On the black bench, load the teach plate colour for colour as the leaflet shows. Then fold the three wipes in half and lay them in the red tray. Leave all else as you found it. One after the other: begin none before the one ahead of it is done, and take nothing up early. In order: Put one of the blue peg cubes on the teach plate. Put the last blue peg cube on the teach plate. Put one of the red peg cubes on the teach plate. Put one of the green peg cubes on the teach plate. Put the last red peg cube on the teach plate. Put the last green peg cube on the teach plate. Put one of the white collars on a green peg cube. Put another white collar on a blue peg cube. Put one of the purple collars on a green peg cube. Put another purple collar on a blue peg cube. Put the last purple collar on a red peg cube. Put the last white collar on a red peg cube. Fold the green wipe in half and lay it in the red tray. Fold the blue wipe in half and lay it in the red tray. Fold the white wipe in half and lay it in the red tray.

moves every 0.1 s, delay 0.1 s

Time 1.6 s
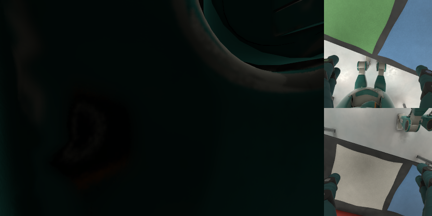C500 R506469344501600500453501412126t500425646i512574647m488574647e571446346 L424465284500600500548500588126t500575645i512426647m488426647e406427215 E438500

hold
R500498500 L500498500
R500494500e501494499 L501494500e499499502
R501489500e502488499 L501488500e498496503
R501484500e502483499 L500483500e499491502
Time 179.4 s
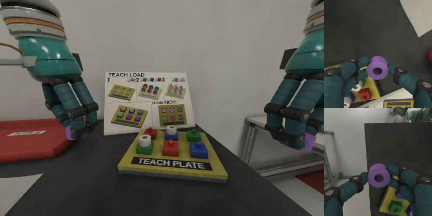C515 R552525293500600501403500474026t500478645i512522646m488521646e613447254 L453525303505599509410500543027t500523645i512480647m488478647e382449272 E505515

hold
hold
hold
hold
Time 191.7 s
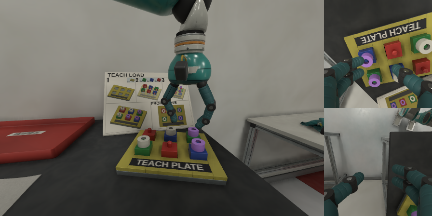C515 R572525290500600500404500474047t500467645i512532646m488531646e624449238 L509526318504600508409500542047t500532645i512469647m488468647e436454295 E505515

L456500489497500501500
L456500489498500501500e461493491
Re499497500 L457499489498500502500
L457499489
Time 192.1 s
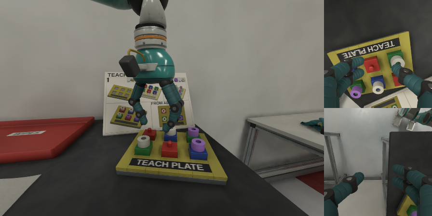C515 R572525290500600500404500474047t500467645i512532646m488531646e624449238 L490525313503600506409500542047t500532645i512469647m488468647e417452292 E505515

L457499489498500501500
L457501489497500501500
L458500489497500501500
L460499490498500501500
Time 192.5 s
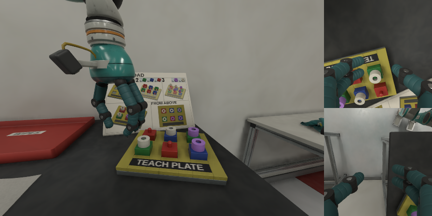C515 R572525290500600500404500474047t500467645i512532646m488531646e624449238 L473525308502600504409500542047t500532645i512469647m488468647e400451285 E505515

L465499491498500501500
L473500493
L481500496499500501500
L490499498
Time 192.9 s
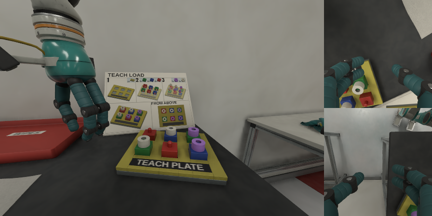C515 R572525290500600500404500474047t500467645i512532646m488531646e624449238 L455525303501600501409500542047t500532645i512469647m488468647e387451277 E505515

hold
hold
hold
B500501500
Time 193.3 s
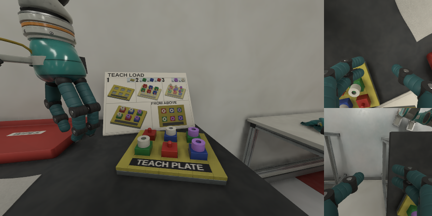C515 R572525290500600500404500474047t500467645i512532646m488531646e624449238 L452525303500600500409500542047t500532645i512469647m488468647e385451275 E505515

B499502500
B498504499
B497507499
B497510498
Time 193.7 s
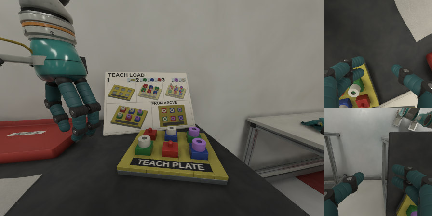C515 R572525290500600500404500474047t500467645i512532646m488531646e624449238 L453525303500600500409500542047t500532645i512469647m488468647e385451275 E505515

B496512498
B495514497
B494516497
B493518497
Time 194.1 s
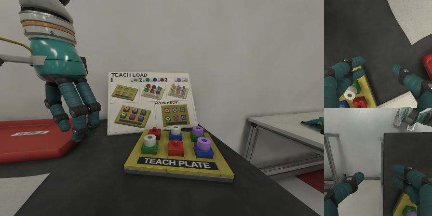C515 R572525290500600500404500474047t500467645i512532646m488531646e624449238 L453525303500600500409500542047t500532645i512469647m488468647e386451275 E505515

B492520497
B492522496
B491524496
B490526495
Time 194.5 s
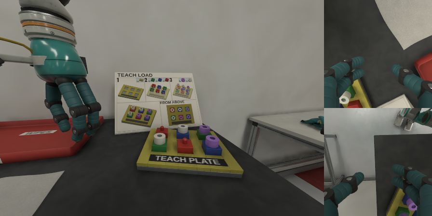C515 R572525290500600500404500474047t500467645i512532646m488531646e624449238 L453525303500600500409500542047t500532645i512469647m488468647e386451275 E505515

B490528495
B489530495
B488531495
B488532494
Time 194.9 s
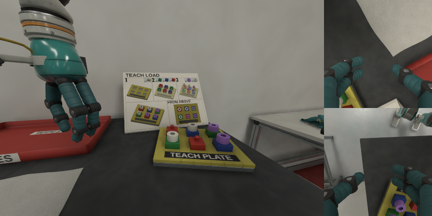C515 R572525290500600500404500474047t500467645i512532646m488531646e624449238 L453525303500600500409500542047t500532645i512469647m488468647e385451275 E505515

B488533494
B487535494
B487536494
B487537494
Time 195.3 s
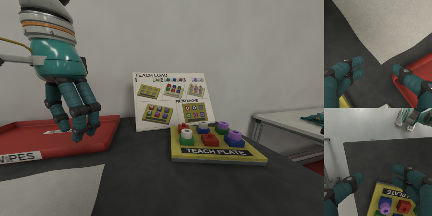C515 R572525290500600500404500474047t500467645i512532646m488531646e623449238 L453525303500600500409500542047t500532645i512469647m488468647e385451275 E505515

B486538493
B486539493
B486539493
B485539493
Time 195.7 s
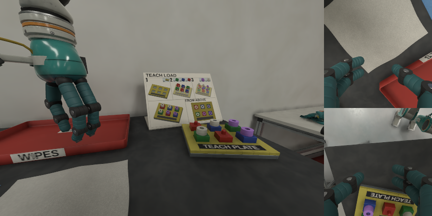C515 R572525290500600500404500474047t500467645i512532646m488531646e624449238 L453525303500600500409500542047t500532645i512469647m488468647e385451275 E505515

B485540493
B485540493
B485539493
B485539493
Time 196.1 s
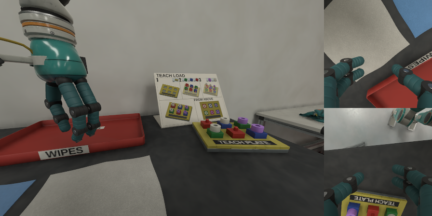C515 R572525290500600500404500474047t500467645i512532646m488531646e624449238 L453525303500600500409500542047t500532645i512469647m488468647e386451275 E505515

B486539493
B486540493
B486539494
B486537494
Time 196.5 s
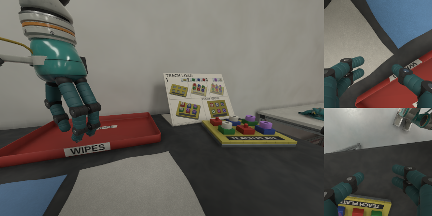C515 R572525290500600500404500474047t500467645i512532646m488531646e624449238 L453525303500600500409500542047t500532645i512469647m488468647e385451275 E505515

B486536493
B487536493
B487535494
B488534495
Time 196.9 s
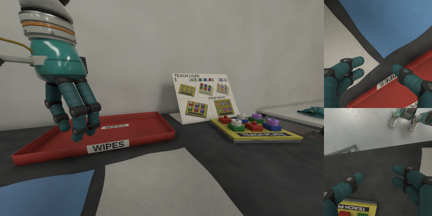C515 R572525290500600500404500474047t500467645i512532646m488531646e622449237 L453525303500600500409500542047t500532645i512469647m488468647e384451275 E505515

B488532495
B489531494
B489529494
B490527495
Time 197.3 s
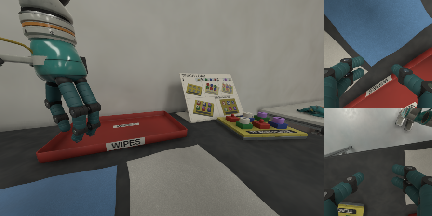C515 R572525290500600500404500474047t500467645i512532646m488531646e624449238 L453525303500600500409500542047t500532645i512469647m488468647e386451275 E505515

B490526496
B491524496
B492522496
B493520497
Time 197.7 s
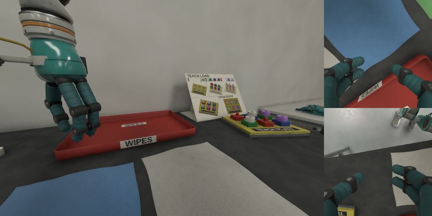C515 R572525290500600500404500474047t500467645i512532646m488531646e624449238 L453525303500600500409500542047t500532645i512469647m488468647e386451275 E505515

B493518497
B494516497
B495513497
B496511498
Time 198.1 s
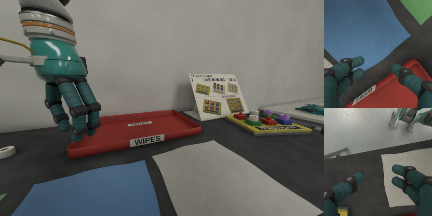C515 R572525290500600500404500474047t500467645i512532646m488531646e624449238 L453525303500600500409500542047t500532645i512469647m488468647e386451275 E505515

B497509499
B498507499
B498504499
hold
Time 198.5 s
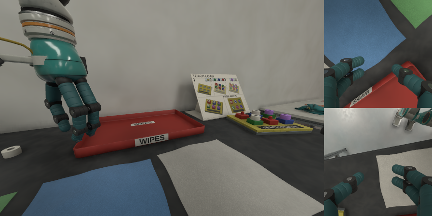C515 R572525290500600500404500474047t500467645i512532646m488531646e624449238 L453525303500600500409500542047t500532645i512469647m488468647e386451275 E505515

L501500500
hold
hold
hold
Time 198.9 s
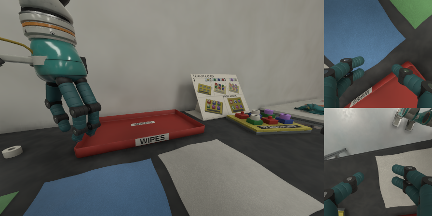C515 R572525290500600500404500474047t500467645i512532646m488531646e624449238 L453525303500600500409500542047t500532645i512469647m488468647e385451275 E505515

hold
hold
L492501502
L481503504
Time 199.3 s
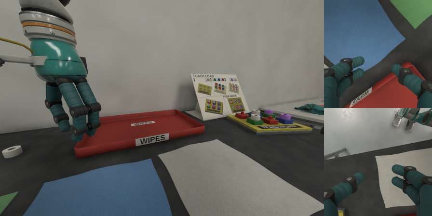C515 R572525290500600500404500474047t500467645i512532646m488531646e624449238 L453525303500600500409500542047t500532645i512469647m488468647e386451275 E505515

L470504506
L463505507
L460505508
L459506508
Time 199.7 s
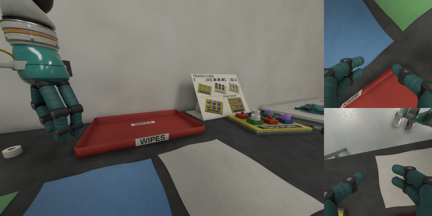C515 R572525290500600500404500474047t500467645i512532646m488531646e624449238 L441526305500600500409500542047t500532645i512469647m488468647e378452268 E505515

L460506508500499500500
L460506509
L460506509
L460505508
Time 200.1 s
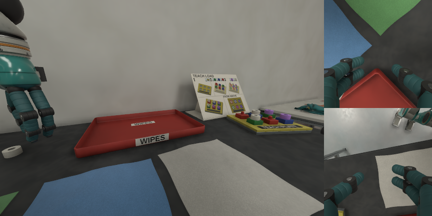C515 R572525290500600500404500474047t500467645i512532646m488531646e624449238 L423529309500600500409500541047t500532645i512469647m488468647e370454259 E505515

L460505508
L459506509501500500500e493499486
L459506509
L460505508
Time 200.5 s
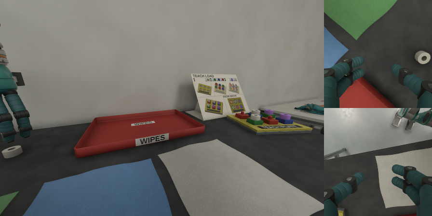C515 R572525290500600500404500474047t500467645i512532646m488531646e624449238 L405532312500600500409500541047t500532645i512469647m488468647e366455251 E505515

L459506508
L459505509500499501500
L460505509
L460506508
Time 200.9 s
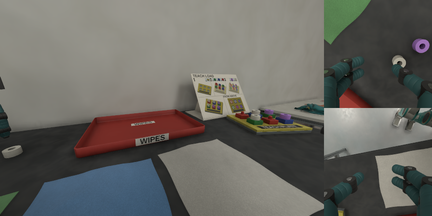C515 R572525290500600500404500474047t500467645i512532646m488531646e624449238 L386534316500600500409500541047t500532645i512469647m488468647e364456248 E505515

L460507508501500500500
L461508508
L466512508
L473517507
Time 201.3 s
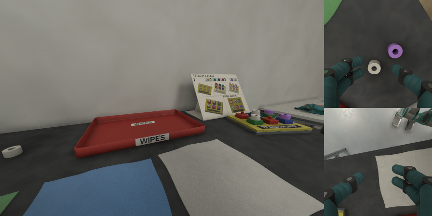C515 R572525290500600500404500474047t500467645i512532646m488531646e624449238 L369537319501600500409501540047t500532645i512469647m488468647e363458248 E505515

L482517505
L489514503e503502508
L494508501e502500504
L499502501
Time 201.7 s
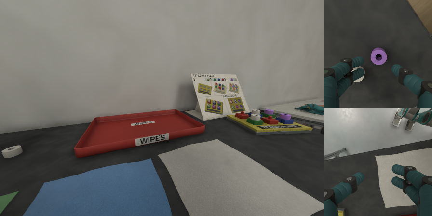C515 R572525290500600500404500474047t500467645i512532646m488531646e624449238 L360544321501600500409501540047t500532645i512469647m488468647e364460251 E505515

hold
hold
L500504499500499501500
L499508497
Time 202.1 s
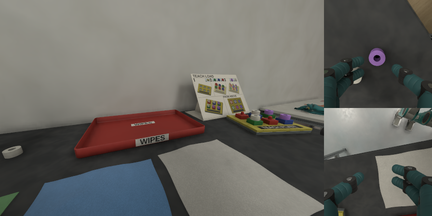C515 R572526290500600500404500474047t500467645i512532646m488531646e624449238 L360545321500600500409500540047t500532645i512469647m488468647e365461252 E505515

L499513496
L499515497
L499516498
L499514499
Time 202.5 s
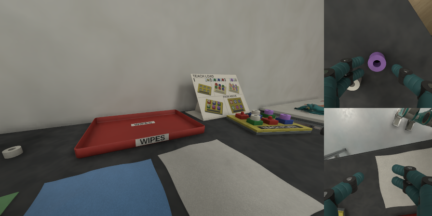C515 R572525290500600500404500474047t500467645i512532646m488531646e624449238 L359550320500600500408500540047t500532645i512469647m488468647e364462252 E505515

L500511500
L501508500
L500504500
L500501500
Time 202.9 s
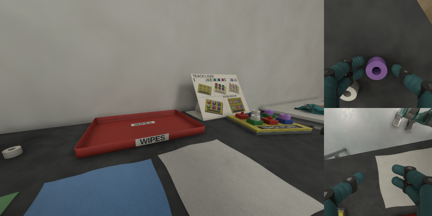C515 R572525290500600500404500474047t500467645i512532646m488531646e624449238 L359555320500600500408500540047t500532645i512469647m488468647e365464253 E505515

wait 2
Lt500496500i500504500m500504500
Lt500495500i500505500m500505500
Lt500495500i500505500m500505500
Lt500495500i500505500m500505500
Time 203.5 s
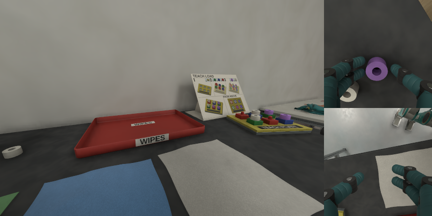C515 R572525290500600500404500474047t500467645i512532646m488531646e624449238 L359555320500600500408500540041t500529645i512471647m488471647e365464253 E505515

Lt500495500i500505500m500505500
Lt500495500i500505500m500505500
Lt500495500i500505500m500505500
Lt500501500i500505500m500500499
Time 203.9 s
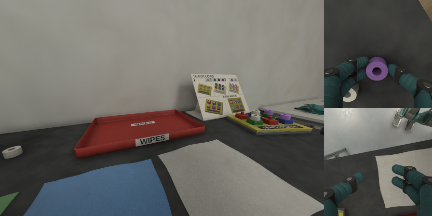C515 R572525290500600500404500474047t500467645i512532646m488531646e624449238 L359555320500600500408500540030t500524646i512478647m488476647e365464253 E505515

Lt500498499i500501500m500502499
Lt500492497i500504498m500507498
Lt500485495i500508497m500511497
hold
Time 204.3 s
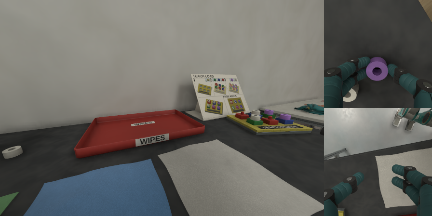C515 R572525290500600500404500474047t500467645i512532646m488531646e624449238 L359555320500600500408500540028t500523645i512479646m488477647e365464253 E505515

Lt500488496
Lt500488496i500509497m500511497
hold
Lt500487496
Lm500512497
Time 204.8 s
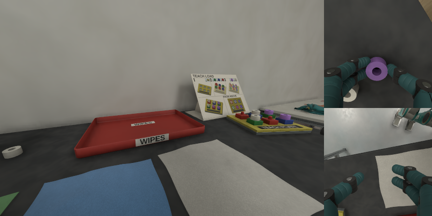C515 R572525290500600500404500474047t500467645i512532646m488531646e624449238 L359555320500600500408500540027t500522645i512480646m488477646e365464253 E505515

L500499500t500486495i500509497
L500491500i500510497
L500481500
L502470500t500485495m500513496
L506464499i500511497
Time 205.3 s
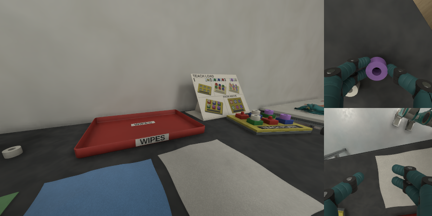C515 R572525290500600500404500474047t500467645i512532646m488531646e624449238 L359551320500600500408500540027t500522645i512480646m488477647e364463252 E505515

L518467497
L530476494
L537485493t500484494m500514496
L540491492i500512496
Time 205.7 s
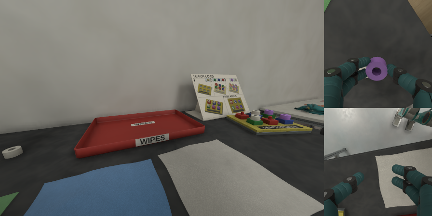C515 R572525290500600500404500474047t500467645i512532646m488531646e624449238 L367538318499600500408499540027t500522645i512480646m488477647e363458247 E505515

L542494492
L541495492499501499500
L541495492
L542495492e504495507
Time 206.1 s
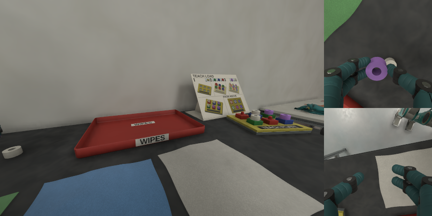C515 R572525290500600500404500474047t500467645i512532646m488531646e624449238 L385534315499600500408499540027t500522645i512480646m488477647e363456247 E505515

L542494491
L542494492
L541494492
L541495491
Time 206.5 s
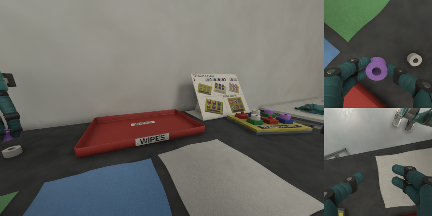C515 R572525290500600500404500474047t500467645i512532646m488531646e624449238 L403531312499600500409499540027t500522645i512480646m488477647e366454250 E505515

L541495491
L541494492500501500500
L541495493e514495520
L541495492
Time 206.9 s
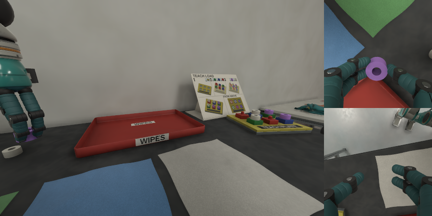C515 R572525290500600500404500474047t500467645i512532646m488531646e624449238 L421529308499600501409499541027t500522645i512480646m488477647e370454258 E505515

L541494492499501499500
L540495492
L537495492
L534496493
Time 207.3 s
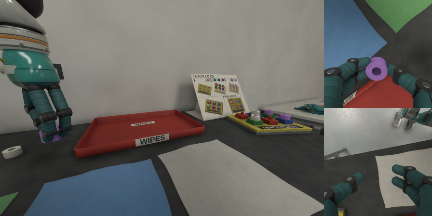C515 R572526290500600500404500474047t500467645i512532646m488531646e624449238 L437528305499600500409499542027t500522645i512480646m488477647e377453268 E505515

L526497495
L518497497e513495510
L509498498
hold
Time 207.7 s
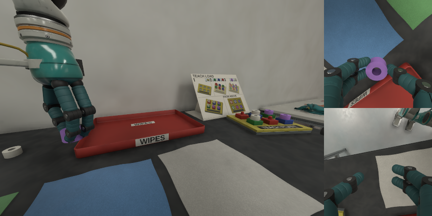C515 R572525290500600500404500474047t500467645i512532646m488531646e624449238 L451526303500600500409500542027t500522645i512480646m488477647e385451274 E505515

hold
hold
hold
B500501505
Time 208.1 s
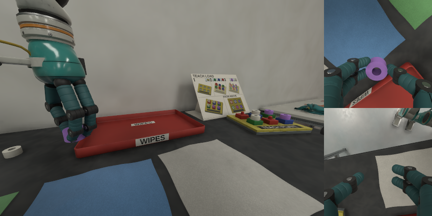C515 R572525290500600500404500474047t500467645i512532646m488531646e624449238 L452525302500600500409500542027t500522645i512480646m488477647e385451275 E505515

B500502513
B500503522
B500504530
B499505539
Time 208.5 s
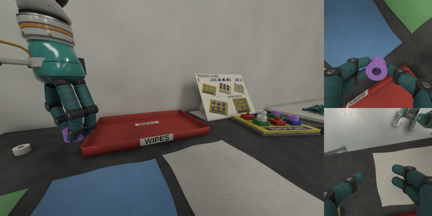C515 R572525290500600500404500474047t500467645i512532646m488531646e624449238 L452525302500600500409500542027t500522645i512480646m488477647e385451275 E505515

B499506547
L500500500 B499506554
B499507561
B499508566
